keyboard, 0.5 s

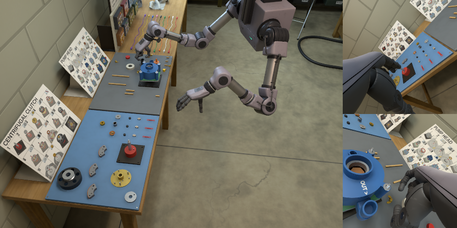R -191 1105 1650, 2 100 1, -88 2 -48, 19, tips 16 23 108, 23 70 110, 5 43 74, -11 40 66, -27 37 59. L 91 988 1040, -21 94 -26, 98 21 -3, 96, tips 15 12 123, 26 -105 124, 5 -106 125, -16 -106 122, -40 -102 103. Base. Camera 1213, 0 70 71, 100 0 0

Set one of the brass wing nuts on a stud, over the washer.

R> a35 f47 s7 q5
